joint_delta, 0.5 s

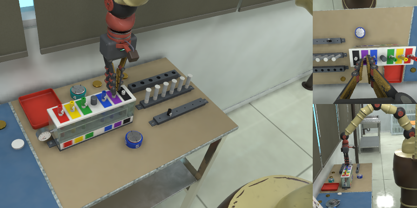R joints -16 28 28 81 0 44 6, 640 171 170, -1 0 -100, -17 99 0, 10. Torso joints 262. Camera 0 447 782, 59 -41 -69, -43 -89 16

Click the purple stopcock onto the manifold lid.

R500517504491500490500497
